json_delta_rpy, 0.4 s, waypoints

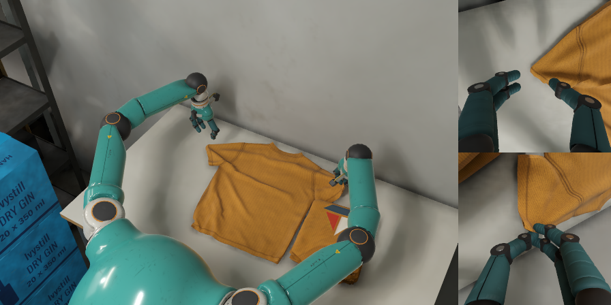R 749 -146 59, 34 26 -90, 21 92 34, 0, tips 0 -2 144, 12 6 147, -12 -2 145. L 661 359 86, 13 2 -99, -15 -99 -4, 46, tips 0 32 145, 12 -31 147, -12 -31 146. Camera -362 -589 1327, 55 46 -70, 60 -80 -5

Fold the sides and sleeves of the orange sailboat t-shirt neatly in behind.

{"right": {"position": {"x": 0.0, "y": -0.1, "z": 0.3}, "thumb": {"thumb_x": 0.0, "thumb_y": 27.1, "thumb_z": -19.1}, "index": {"index_x": 0.0, "index_y": -25.8, "index_z": -14.7}, "middle": {"middle_x": 0.0, "middle_y": -20.0, "middle_z": -12.7}}, "left": {"position": {"x": 1.9, "y": -2.5, "z": -0.2}, "rotation": {"roll": -0.8, "pitch": -0.6, "yaw": 14.5}, "grip": 0.37, "thumb": {"thumb_x": 0.0, "thumb_y": -0.2, "thumb_z": 0.0}, "index": {"index_x": 0.0, "index_y": 0.1, "index_z": 0.1}, "middle": {"middle_x": 0.0, "middle_y": -0.3, "middle_z": 0.1}}}
